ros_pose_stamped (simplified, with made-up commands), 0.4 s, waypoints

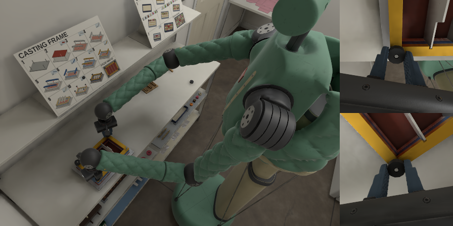R 737 115 896, 0 0 -100, 67 74 0, 27. L 667 367 897, 0 -1 -100, -51 -86 1, 27. Base. Camera 308 741 2027, 10 -62 -78, -95 -29 12
right_pose: {position: {x: 0.7367, y: 0.1153, z: 0.8958}, orientation: {x: -0.361, y: -0.933, z: 0.001, w: 0.000}}
right_gripper: {position: 0.0272}
left_pose: {position: {x: 0.6672, y: 0.3669, z: 0.8975}, orientation: {x: 0.964, y: -0.264, z: 0.000, w: 0.006}}
left_gripper: {position: 0.0273}
base: {forward: 0.0000, left: 0.0000, turn_left: 0.000}

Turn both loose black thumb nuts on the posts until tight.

right_pose: {position: {x: 0.7362, y: 0.1171, z: 0.8952}, orientation: {x: -0.658, y: -0.753, z: 0.002, w: 0.000}}
right_gripper: {position: 0.0236}
left_pose: {position: {x: 0.6679, y: 0.3706, z: 0.8976}, orientation: {x: 0.752, y: -0.659, z: 0.000, w: 0.003}}
left_gripper: {position: 0.0236}
base: {forward: 0.0001, left: 0.0000, turn_left: -0.001}
